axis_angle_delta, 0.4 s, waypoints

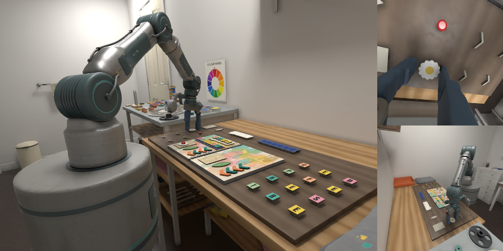R 379 510 36, -17 -5 -98, -94 -30 18, 52. Camera 186 -606 319, 17 96 -23, 98 -19 -7

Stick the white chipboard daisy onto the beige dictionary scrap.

position: 0.1 0.1 -0.3; gripper: 4.0
